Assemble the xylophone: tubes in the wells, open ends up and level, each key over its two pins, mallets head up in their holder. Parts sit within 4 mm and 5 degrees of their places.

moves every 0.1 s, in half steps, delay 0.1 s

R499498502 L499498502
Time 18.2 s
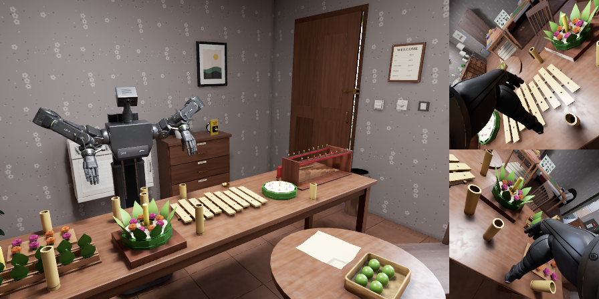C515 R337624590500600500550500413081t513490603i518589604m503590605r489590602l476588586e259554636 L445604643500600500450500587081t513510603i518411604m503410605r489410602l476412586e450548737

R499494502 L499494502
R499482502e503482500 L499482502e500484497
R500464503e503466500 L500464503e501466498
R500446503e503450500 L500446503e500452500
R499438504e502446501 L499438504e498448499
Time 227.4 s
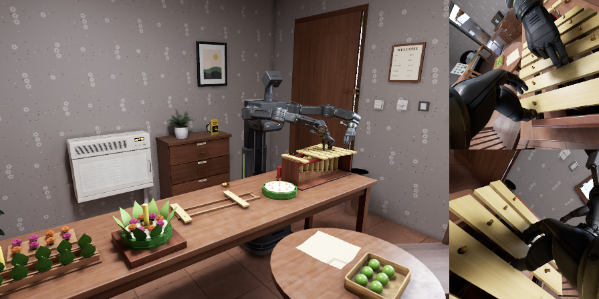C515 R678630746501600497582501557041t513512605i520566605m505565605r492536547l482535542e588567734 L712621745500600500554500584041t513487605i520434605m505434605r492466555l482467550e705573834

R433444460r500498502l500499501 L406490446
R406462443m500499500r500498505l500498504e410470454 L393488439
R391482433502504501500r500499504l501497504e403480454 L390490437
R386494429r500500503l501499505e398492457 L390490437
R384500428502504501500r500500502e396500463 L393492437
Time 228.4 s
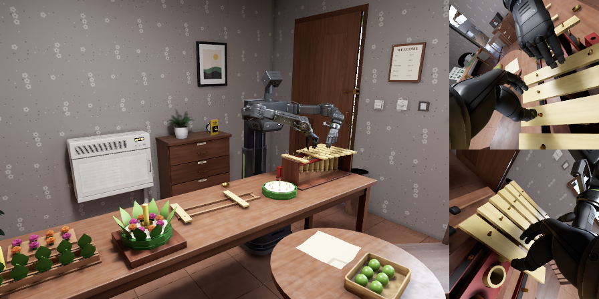C515 R640621721501600498585500553041t513512605i520566605m505566605r492534554l482533549e550559719 L671618719500600500554499584041t513487605i520434605m505434605r492466555l482467550e696568811

R384502428500504503500e411514501
R387500428r500500501e418514506
R387500428502504501500e423516509 L499500504
R386498429502504501500e431514510
R384500428502504501500e438516512
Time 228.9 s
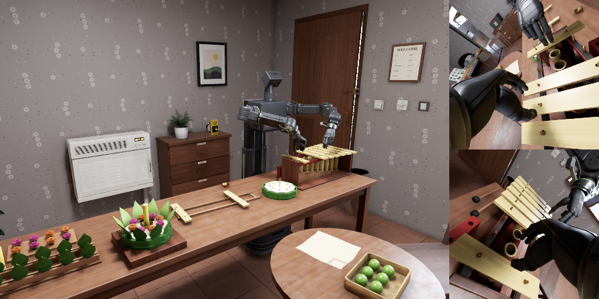C515 R616620705501600499586500550041t513512605i520566605m505566605r492534555l482533550e530562719 L666617716500600500554500584041t513487605i520434605m505434605r492466555l482467550e694567808

R386502429500504503500e446512514
R392510434e458514512
R418526450
R450540470
R478534487
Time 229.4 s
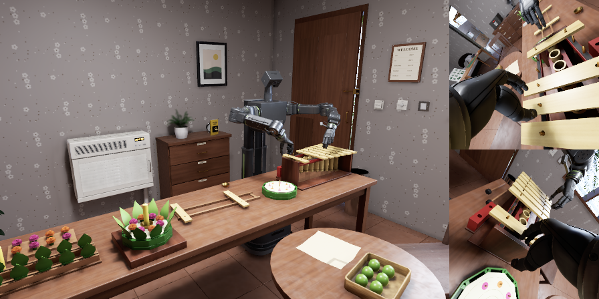C515 R592622689500600500588500548041t513512605i520566605m505566605r492534555l482533550e517565722 L666617716500600500554500584041t513487605i520434605m505434605r492466555l482467550e694568808

R492518497499502502500
L500498503
hold
R499498504500500500500
hold
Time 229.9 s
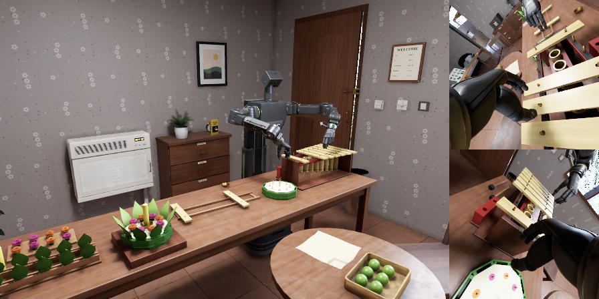C515 R589627687500600500588501547041t513512605i520566605m505566605r492534555l482533550e516567722 L666617716500600500554500584041t513487605i520434605m505434605r492466555l482467550e694567808

R500498503
B500497499
B500489496
B501478492
B501466488
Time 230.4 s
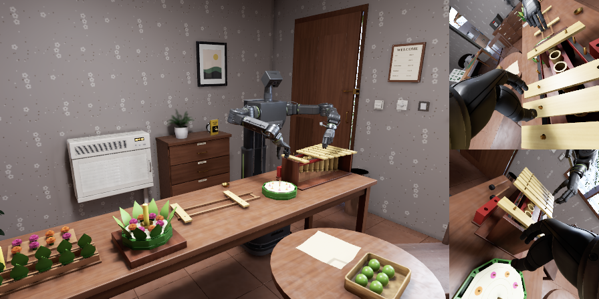C515 R587626686499600499588501547041t513512605i520566605m505566605r492534555l482533550e514567721 L664617714500600500555500584041t513487605i520434605m505434605r492466555l482467550e692567806

B501456484
B501448480
B501443478
B501439478
B501439478
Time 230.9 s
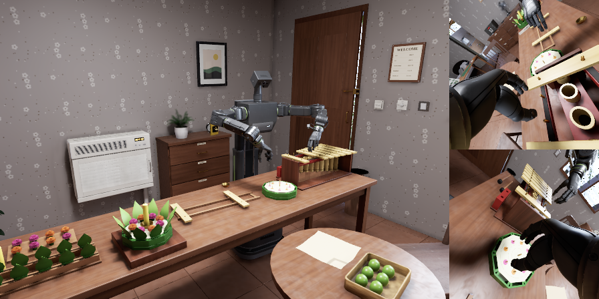C515 R558627673500600500591500541041t513512605i520566605m505566605r492534555l482533550e488567713 L637617696500600500560500580041t513487605i520434605m505434605r492466555l482467550e670567786

B501441478
B501446479
B501453482
B501461486
B501472490
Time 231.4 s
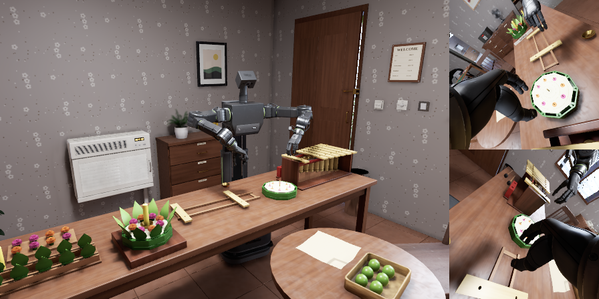C515 R517627658500600500594500534041t513512605i520566605m505566605r492534555l482533550e453567704 L597617675501600500566499575041t513487605i520434605m505434605r492466555l482467550e641567763

B501484494
B501493497
B502491496
B503481493
B506468489
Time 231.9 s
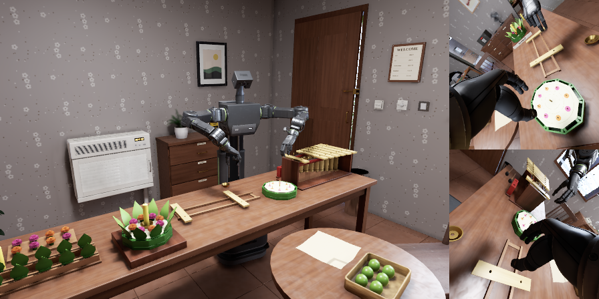C515 R509626655499600499595501532041t513512605i520566605m505566605r492534555l482533550e443567701 L589617670500600500568500574041t513487605i520434605m505434605r492466555l482467550e632568756

B508457485
B509449481
B510444479
B511441478
B511440478
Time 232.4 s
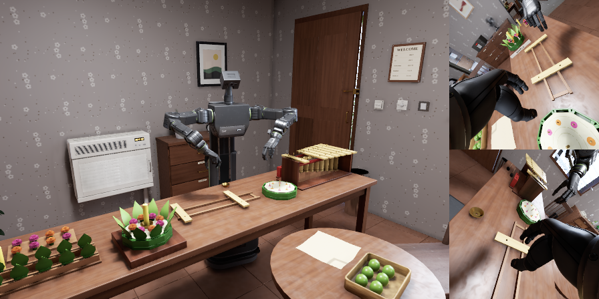C515 R476627641500600500597500526041t513512605i520566605m505566605r492534555l482533550e417567694 L557617652500600500572500569041t513487605i520434605m505434605r492466555l482467550e609567737

B510442479
B510447480
B509453482
B507462486
B505473490
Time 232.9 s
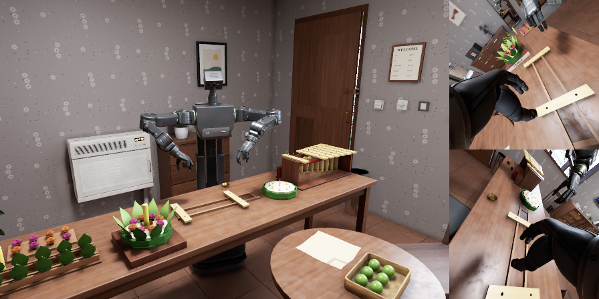C515 R440627630500600500598500519041t513512605i520566605m505566605r492534555l482533550e384567686 L521617634501600500577499564041t513487605i520434605m505434605r492466555l482467550e578567715

B503485494
B502493497
B504490496
B508479492
B512466486
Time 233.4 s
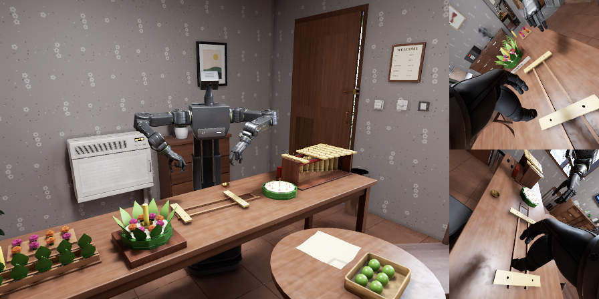C515 R431626628499600499599501517041t513512605i520566605m505566605r492534555l482533550e373567684 L513617630500600500578501562041t513487605i520434605m505434605r492466555l482467550e569568708

B516456482
B519448478
B521443477
B521440476
B521441476
